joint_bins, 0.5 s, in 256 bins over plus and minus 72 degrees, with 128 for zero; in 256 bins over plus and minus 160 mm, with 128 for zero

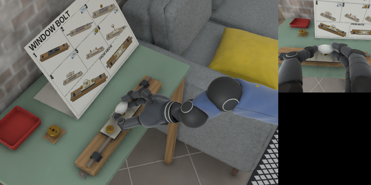R joints -34 66 50 127 -58 -40 -163, 643 -717 93, 80 -30 -53, -35 -94 0, 42, tips 0 -32 176, 15 31 177, -15 34 178. Torso joints 449. Base. Camera 466 -67 992, 12 -62 -77, -98 -19 0

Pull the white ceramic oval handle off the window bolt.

129 131 131 128 123 130 133 45 128 128 128 128 128 128 128 128 128 128 128 128 128
